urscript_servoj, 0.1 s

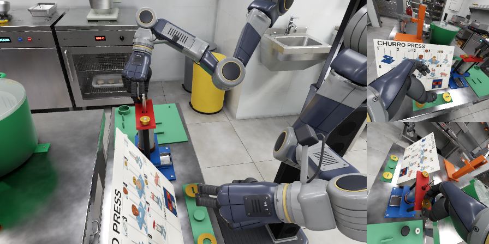R joints -34 50 53 84 -2 -110 -78, 527 -96 254, 0 0 -100, 40 92 0, 22, tips 14 29 124, 24 66 125, 6 65 125, -10 41 64, -21 39 58. L joints -1 15 61 106 49 -114 -15, 387 286 251, 7 -74 -67, -100 -9 0, 59, tips 15 -9 124, 23 -84 125, 6 -84 125, -10 -41 66, -21 -39 60. Torso joints 676. Base. Camera 532 580 643, -17 -79 -59, -98 18 4
servoj([-0.5857, 0.8689, 0.9329, 1.4652, -0.0350, -1.9120, -1.3677]) # right
rq_move(196) # right
set_thumb([0.014, 0.029, 0.124]) # right
set_index([0.024, 0.066, 0.125]) # right
set_middle([0.006, 0.065, 0.125]) # right
set_ring([-0.010, 0.041, 0.064]) # right
set_little([-0.021, 0.039, 0.058]) # right
servoj([-0.0098, 0.2639, 1.0679, 1.8552, 0.8596, -1.9888, -0.2679]) # left
rq_move(97) # left
set_thumb([0.015, -0.009, 0.124]) # left
set_index([0.023, -0.084, 0.125]) # left
set_middle([0.006, -0.084, 0.125]) # left
set_ring([-0.010, -0.041, 0.066]) # left
set_little([-0.021, -0.039, 0.060]) # left
set_torso([0.676])
set_base([0.000, 0.000, 0.0000])

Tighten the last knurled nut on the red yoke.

servoj([-0.7176, 0.8267, 1.0042, 1.6065, -0.1159, -1.7719, -1.1182]) # right
rq_move(236) # right
set_thumb([0.016, 0.041, 0.121]) # right
set_index([0.023, 0.060, 0.124]) # right
set_middle([0.006, 0.060, 0.124]) # right
set_ring([-0.010, 0.041, 0.061]) # right
set_little([-0.020, 0.040, 0.055]) # right
servoj([-0.0066, 0.2679, 1.0671, 1.8565, 0.8580, -1.9936, -0.2665]) # left
rq_move(98) # left
set_thumb([0.015, -0.008, 0.124]) # left
set_ring([-0.010, -0.041, 0.065]) # left
set_torso([0.675])
set_base([0.000, 0.000, 0.0004])
